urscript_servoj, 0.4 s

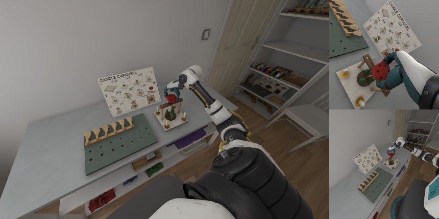R joints 22 52 101 63 -81 -12, 501 -431 207, 0 0 -100, 92 38 0, 58, tips 15 10 124, 24 83 126, 6 83 125, -10 42 58, -22 41 52. Torso joints 361. Base. Head -36 45. Camera 71 -53 683, 56 -41 -72, -59 -81 1
servoj([0.3856, 0.9023, 1.7588, 1.0978, -1.4079, -0.2070])
rq_move(100)
set_thumb([0.015, 0.010, 0.124])
set_index([0.024, 0.083, 0.126])
set_middle([0.006, 0.083, 0.125])
set_ring([-0.010, 0.042, 0.058])
set_little([-0.022, 0.041, 0.052])
set_torso([0.361])
set_base([0.000, 0.000, 0.0000])
set_head([-0.6259, 0.7787])

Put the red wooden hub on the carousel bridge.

servoj([0.3762, 0.9035, 1.7596, 1.0973, -1.3989, -0.2085])
rq_move(140)
set_thumb([0.015, 0.020, 0.124])
set_index([0.024, 0.080, 0.126])
set_middle([0.006, 0.077, 0.125])
set_ring([-0.010, 0.042, 0.057])
set_little([-0.022, 0.042, 0.052])
